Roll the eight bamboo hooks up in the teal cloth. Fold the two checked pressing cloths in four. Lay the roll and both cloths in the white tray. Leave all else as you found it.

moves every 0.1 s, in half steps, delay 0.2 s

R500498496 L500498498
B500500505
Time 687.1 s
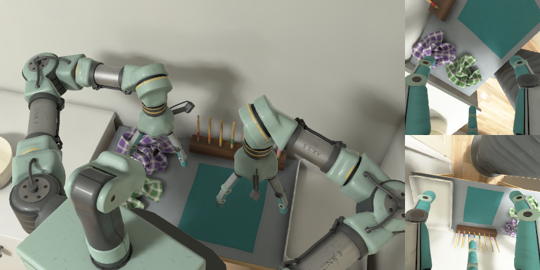C549 R526726405500600500419500558142t500418647i571541647m429541647e581686367 L470745452500600500581500442142t500582647i571459647m429459647e403698469

B500500517
B500500534
B500500550
B500500562
B500500568
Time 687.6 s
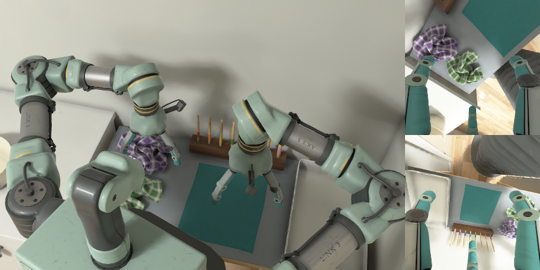C549 R519726412500600500413500549142t500418647i571541647m429541647e579686378 L458745453500600500587500451142t500582647i571459647m429459647e392699464

B500500570
L500496496 B500500566
B500500557
B500500544
B500500529
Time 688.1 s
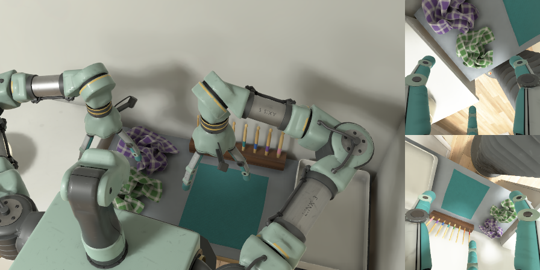C549 R500726425500600500404500527142t500418647i571541647m429541647e566686405 L431745450500600500596500473142t500582647i571459647m429459647e364699445

hold
hold
R502498498
hold
hold
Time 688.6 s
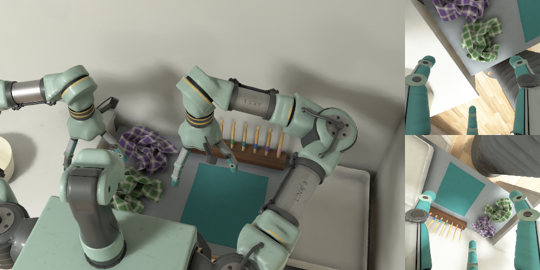C549 R497726426500600500403500524142t500418647i571541647m429541647e563686411 L428745449500600500597500476142t500582647i571459647m429459647e359698441

hold
hold
hold
R502498498502498500500t500501500i499500500m501500500
R502502502504490502500t500503501i496498501m504498501
R504506506510478502500t500511503i486492504m514492504
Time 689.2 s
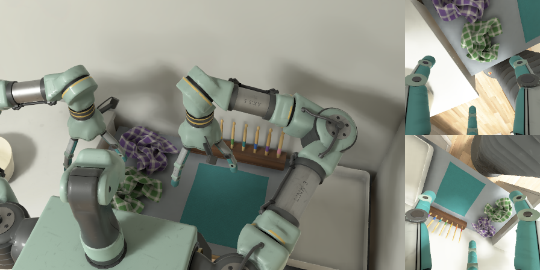C549 R497726426500600500403500524142t500418647i571541647m429541647e563686411 L428745449500600500597500476142t500582647i571459647m429459647e359698441

R504510508512470503500t500504500i497498500m503498500
R504512510516466503500t500510502i487492503m513492503
R503512512516466505500t500497498i504502497m496502497
R505512512516466505500t500500499i501501498m499501498
R505512512514466505500t500500498i503502497m497502497
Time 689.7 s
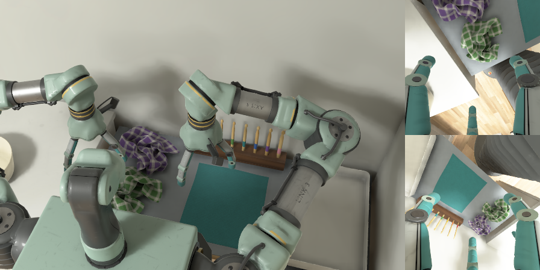C549 R497728429497600508400497505123t500428649i559534649m441534649e565687409 L428745449500600500597500476142t500582647i571459647m429459647e359698441

R506512510514466503500t500504499i499499499m501499499
R505512512514466503500t500505499i497498499m503498499
R505510512516466505500t500505500i496498500m504498500
R503510512516466505500i496498500m504498500
R503512512516466505500t500502500i496498500m504498500
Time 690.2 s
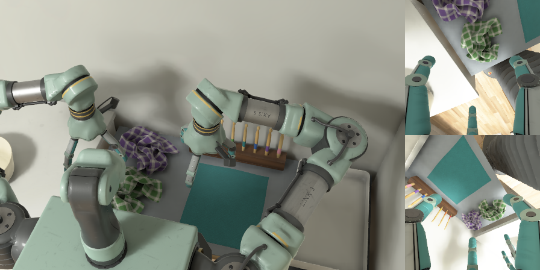C549 R498731432492598517402495480121t500432647i559534647m441534647e569690407 L428745449500600500597500476142t500582647i571459647m429459647e359698441

R503512512516466503500t500502500i496498500m504498500
R505512512514464503500t500506500i496498500m504498500
R505512512514464505500t500503500i496497500m504497500
R505512512514466505500t500506500i496497500m504497500
R505512512516466505500t500502500i496497500m504497500
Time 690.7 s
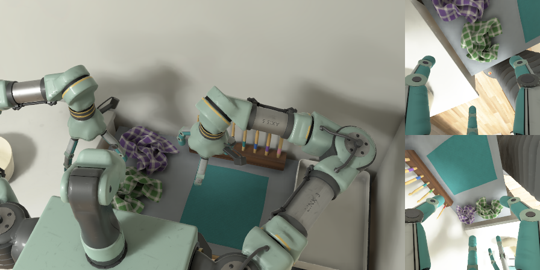C549 R499734435484596524410496456108t500437647i553531647m447531647e574694403 L428745449500600500597500476142t500582647i571459647m429459647e359698441

R505510512516466505500t500506500i496498500m504498500
R503512512516466505500t500507500i496498500m504498500
R503512512516466503500i496498500m504498500
R503512512516466503500t500506500i496498500m504498500
R505512512516466503500i496498500m504498500
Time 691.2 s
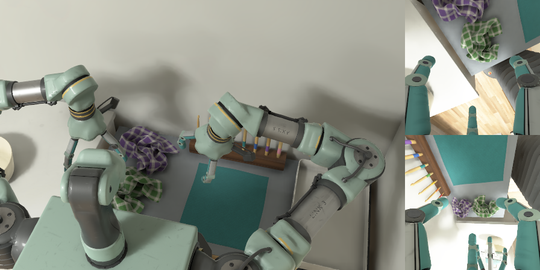C549 R499737438475593528422498437095t500445647i548528647m452528647e578699399 L428745449500600500597500476142t500582647i571459647m429459647e359698441

R505512512514466505500t500506500i496498500m504497500
R505512512514466505500t500504500i496497500m504497500
R505510512514466505500t500504500i496497500m504497500
R503512514516466505500t500505500i496497500m505498500
R503512514516466505500t500505500i496498500m505498500
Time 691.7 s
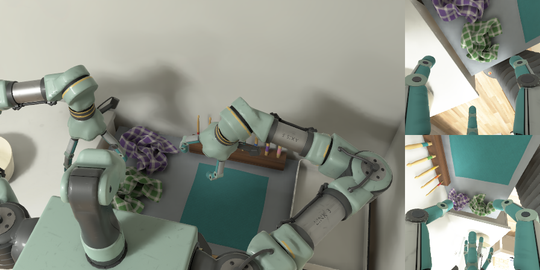C549 R500739441466589530440504420082t500452647i543524647m457524647e582704395 L428745449500600500597500476142t500582647i571459647m429459647e359698441

R503512514516466503500t500505500i495498500m504498500
R505512514516466503500t500505500i495498500m504497500
R505512512514466503500t500505500i496498500m504497500
R505512512514466505500t500505500i496497500m504498500
R503510512514468505500t500504500i496497500m505498500
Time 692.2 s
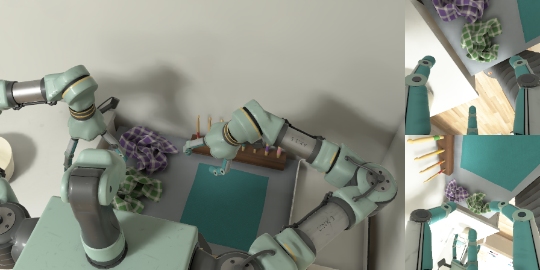C549 R500742445456585530461512409067t500460647i536521647m463521647e585709391 L428745449500600500597500476142t500582647i571459647m429459647e359698441

R502508508510476502500t500503499i497498499
Rt500510497i489494497m511493497
Rt500501500i498499500m501499500
R500498498t500498501
hold
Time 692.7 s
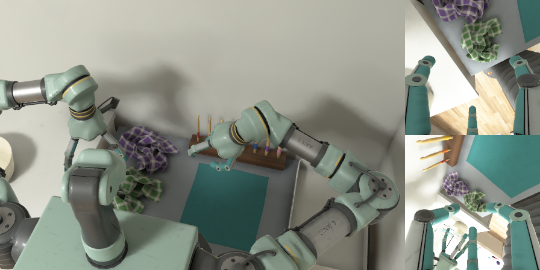C549 R501744447449582528477518404048t500469645i528516645m472516645e585711389 L428745449500600500597500476142t500582647i571459647m429459647e359698441

hold
R500498498502500502500
R496496498502498502500
R490496496504494502500
R480496495508486504500e498500504
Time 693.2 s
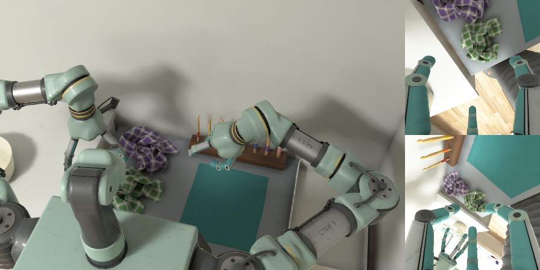C549 R501744447449581528477519404055t500465647i530517646m469518647e586711389 L428745449500600500597500476142t500582647i571459647m429459647e359698441

R472496493512480507500e496506504
R464494492516474509500e496508504
R456492490519468513500e494508506
R448488490523462515500e496508506
R443486487529458517500e496510506
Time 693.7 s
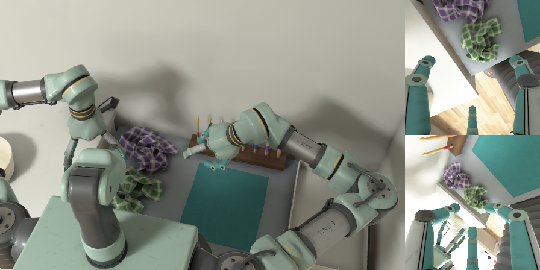C549 R495743446441576527490526404055t500465647i530517646m469518647e585712390 L428745449500600500597500476142t500582647i571459647m429459647e359698441

R437480487535456522500e492514508
R433476485539456524500e494518506
R431470485545456528500e490520508
R429464485549458532500e490522508
R430460489554462535500e490522508
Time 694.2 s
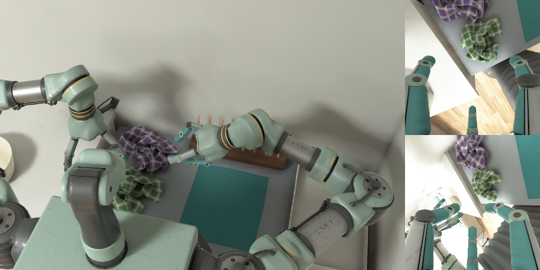C549 R482739444424560522513549414055t500465647i530517646m469518647e584714391 L428745449500600500597500476142t500582647i571459647m429459647e359698441

R434454491558468537500e488526507
R440450497564476537500e488524507
R446446502566484537500e488526507
R455444510570494537500e486528507
R465444518570504535500e486528507
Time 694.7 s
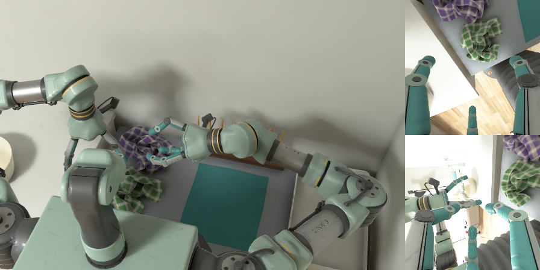C549 R468730443407530522513582445055t500465647i530517646m469518647e582718392 L428745449500600500597500476142t500582647i571459647m429459647e359698441

R477448529571514531500e488530505
R488454538571526527500
R500464546569536519500e484536505
R510474550566544511500e484536505
R521486557560554503500e484534505
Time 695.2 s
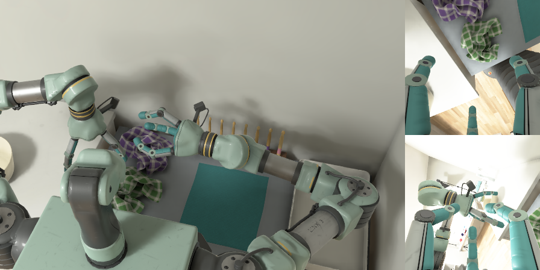C549 R463718451409492540490599496055t500465647i530517646m469518647e579723394 L428745449500600500597500476142t500582647i571459647m429459647e359698441

R533502560554560492500e484534503
R541516560549564482500e484532503
R549530558543568472500e484530503
R554542555536568462500e484528503
R558554547528568453500e484526503
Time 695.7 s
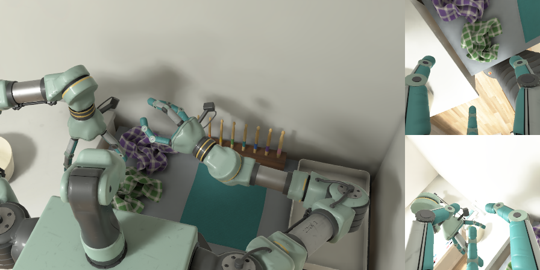C549 R470719463428480566502595532055t500465647i530517646m469518647e576729395 L428745449500600500597500476142t500582647i571459647m429459647e359698441

R560564539523566445500e484526503
R563572531517562439500e484524503
R563574525511558432500e486522503
R561574515505552430500e486520503
R558574507499548428500e486520503
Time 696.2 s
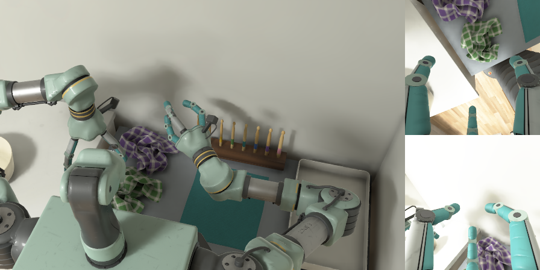C549 R483733472458489590552578534055t500465647i530517646m469518647e573734395 L428745449500600500597500476142t500582647i571459647m429459647e359698441

R554572498495542430500e486522501
R550566494493536432500e488518501
R547560490491530434500e490514502
R543554486491524438500e492512502
R537546486491520444500e492510502
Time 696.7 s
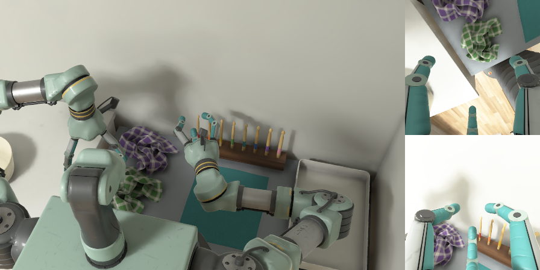C549 R496750473486507599592538510055t500465647i530517646m469518647e571738395 L428745449500600500597500476142t500582647i571459647m429459647e359698441

R533540485490516450500e492510502
R527532485490512457500e492508502
R521526487490510463500
R517518489493508474500
R510512490495506482500
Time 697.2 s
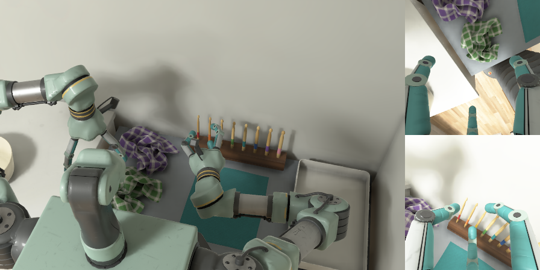C549 R502758471500516599600506499055t500465647i530517646m469518647e570740395 L428745449500600500597500476142t500582647i571459647m429459647e359699441

hold
R502502496498500496500
R502498498500500498500
hold
hold
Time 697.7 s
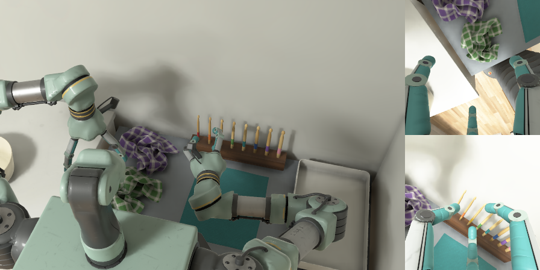C549 R503759470502517598600500497055t500465647i530517646m469518647e569741395 L428745449500600500597500476142t500582647i571459647m429459647e359698441

hold
hold
hold
R500496496
R500496494
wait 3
R490508508502504500500t500501500i499500500m501500500
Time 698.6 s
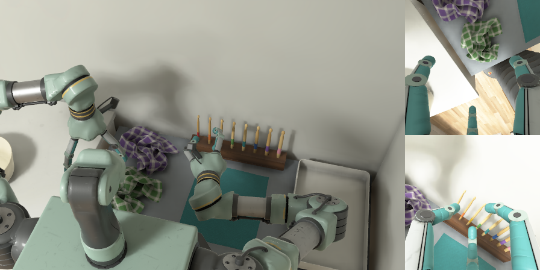C549 R503759470503517598600500497055t500465647i530517646m469518647e569741395 L428745449500600500597500476142t500582647i571459647m429459647e359699441

R479520517506508498500t500505499i494497499m506497499
R471528525510510498500t500502500i498499500m503499500
R469530527510512498500t500506498i493496498m507496498
R471530527510512498500t500499500i501500500m500499500
R473526527510512498500t500505499i494496498m506496498
R477524525510512498500t500500501i501500501m499500501
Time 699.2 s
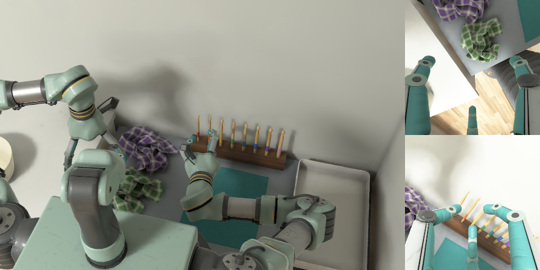C549 R499764475510512599600499490043t500470645i525515645m475515646e560748398 L428745449500600500597500476142t500582647i571459647m429459647e359699441

R479522525510512498500t500505499i494496498m506496498
R483520525510512500500t500500501i501501501m499501501
R487516525510512500500t500504499i494497499m506497499
R493512524512512499500t500500501i501501502m499501502
R497510522510512498500t500505498i494497498m506496498
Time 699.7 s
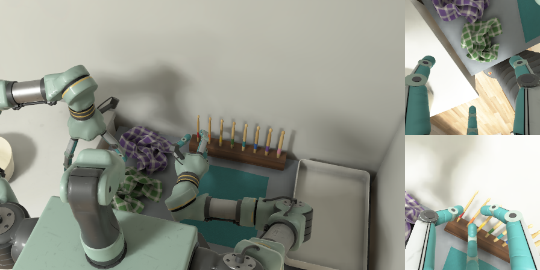C549 R495769480518505598598500482037t500473646i522513645m478513645e549754400 L428745449500600500597500476142t500582647i571459647m429459647e359698441

R503506522t500498501i502501501m498501501
R505502522504504500500t500499501
R507502522i504502502
R507500522
R507500522
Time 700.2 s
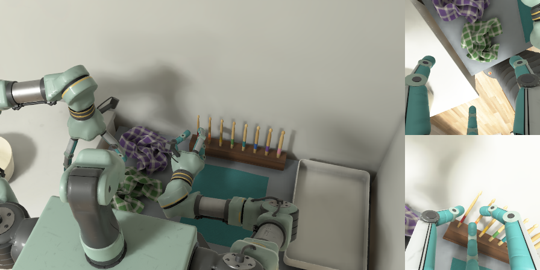C549 R495771485523500597597500477036t500473646i522513646m478512646e544755402 L428745449500600500597500476142t500582647i571459647m429459647e359698441

R507498524m499501500
R507498524
R507498522
R505498514
hold
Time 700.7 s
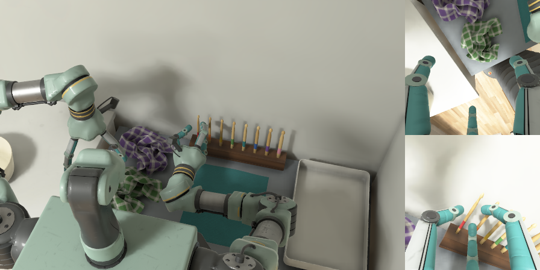C549 R496771491523500597597500477038t500473647i523513647m477514646e543753404 L428745449500600500597500476142t500582647i571459647m429459647e359698441

hold
hold
R502498500t500502500i498499500m502499500
R504498502t500503499i495497499m504498499
Rt500503500i497498500m502499500
Ri498499499m502499499
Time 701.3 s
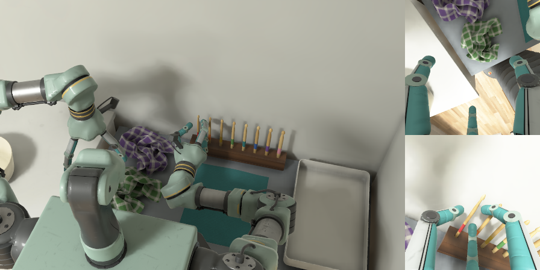C549 R496772492523500597597500477035t500475646i522512647m478513646e543752405 L428745449500600500597500476142t500582647i571459647m429459647e359698441

Rt500505499i495497498m505497498
R502496498t500501500i499500500m500500501
Rt500503499i496498499m503498499
Rt500501501i500500502m500500502
Rt500501500i499500500m501499500
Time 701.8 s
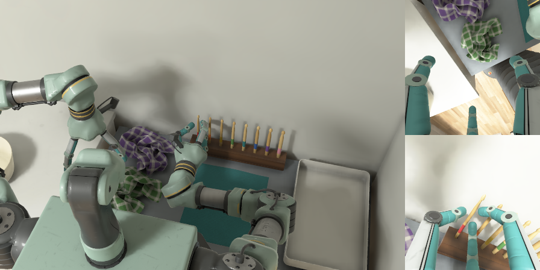C549 R496772493523500597597500477026t500479646i517510645m481511645e543752405 L428745449500600500597500476142t500582647i571459647m429459647e359698441

Rt500504499i496497498m505497498
Rt500501500i499499500m501500500
Rt500503499i496498499m504498499
Rt500501501i500500502m500500502
Rt500503501i498499501m502499501
Rt500503501i498499501m502499501
Rt500504500i496498500m504498500
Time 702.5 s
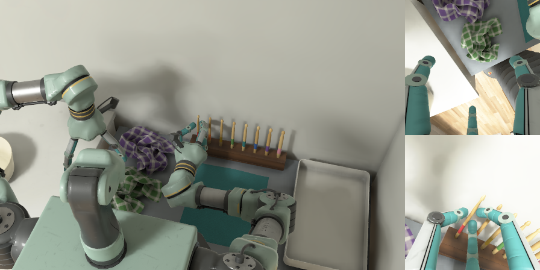C549 R496772493523500597597500477018t500483647i514508647m485509646e543752405 L428745449500600500597500476142t500582647i571459647m429459647e359698441

Rt500505500i496498500m504497500
Rt500505500i496497500m504497500
Rt500499500i496497500m504497500
Rt500499499i495496499m505497499
Ri494496499m505497499
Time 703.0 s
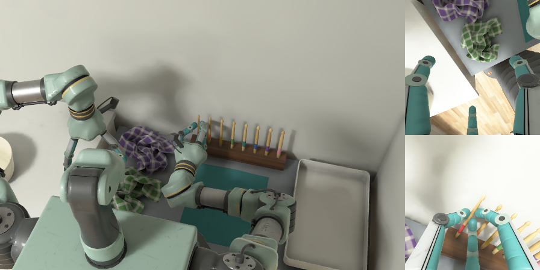C549 R496772493523500597597500477010t500486648i510507647m489507647e543752405 L428745449500600500597500476142t500582647i571459647m429459647e359698441

Ri499499499m505497499
Rm504497500
Rt500503499i497498499m502498499
Rt500506497i492495496m505496496
Rt500509496i488493493m509494493
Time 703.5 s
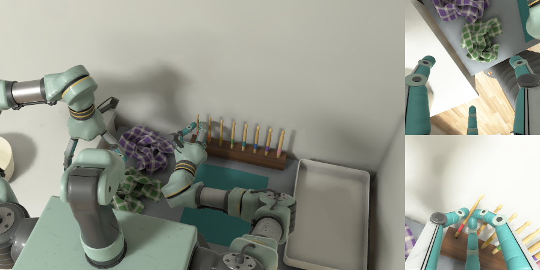C549 R496772493523500597597500477006t500485647i507504647m493504647e543752405 L428745449500600500597500476142t500582647i571459647m429459647e359698441

Rt500510496i488493493m510494493
Rt500509496
Rt500502499i493497497m506498497
R502498500t500502499i493497496m507497496
Rt500503498i491496495m508497495
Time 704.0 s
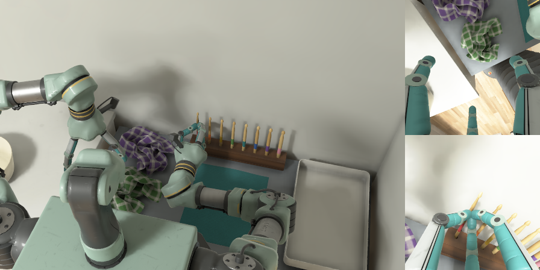C549 R496772493523500597597500477000t500490645i505502646m494502646e543752405 L428745449500600500597500476142t500582647i571459647m429459647e359698441

Rt500504498i490495494m510496495
Rt500505498i489495494m511496494
hold
Rt500503498i492497495m508497495
Rt500495500i502503498m498503498
Rt500486502i514509501m487509501
Rt500484502i518511501m483511501
Rt500487502i515509502m486509502
Rt500495501
Rt500499500
hold
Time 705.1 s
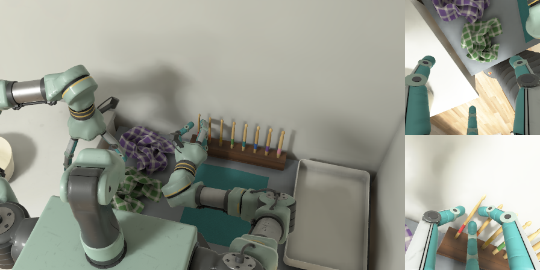C549 R496772493523500597597500477035t500473647i521512647m478512646e543752405 L428745449500600500597500476142t500582647i571459647m429459647e359699441

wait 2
R502496502
R502496506
R500496510
R499498512
R500498510
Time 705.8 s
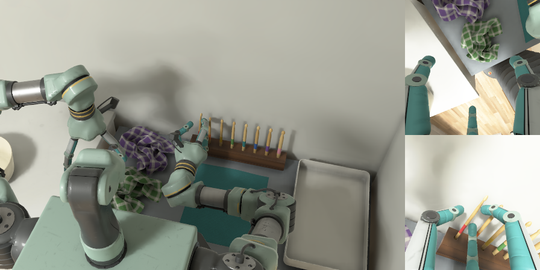C549 R496772494523500597597500477038t500473647i523513647m477513647e543752405 L428745449500600500597500476142t500582647i571459647m429459647e359698441

hold
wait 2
R502496496i499500500
Rt500504499i495497498m505497498
R502496494t500503500i496498500m503498500
Ri497498499m503499499
